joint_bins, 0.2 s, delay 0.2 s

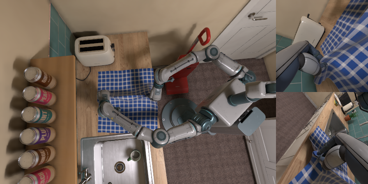R joints 104 -11 87 67 -28 -76 -46, 385 282 288, 17 11 -98, -71 70 -4, 0, tips 16 41 120, 23 52 120, 4 48 123, -12 48 119, -28 50 106. L joints 132 65 36 58 -23 -62 -57, 621 541 288, 24 22 -95, -75 66 -4, 0, tips 18 -44 121, 21 -58 122, 5 -50 124, -13 -48 119, -28 -50 106. Torso joints 791. Camera 313 505 1358, 16 -15 -98, -68 -74 0

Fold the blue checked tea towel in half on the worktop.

138 137 134 126 134 119 125 0 128 128 128 128 128 128 128 128 128 128 128 128 128 128 128 137 121 129 134 112 139 134 0 128 128 128 128 128 128 128 128 128 128 128 128 128 128 128 128
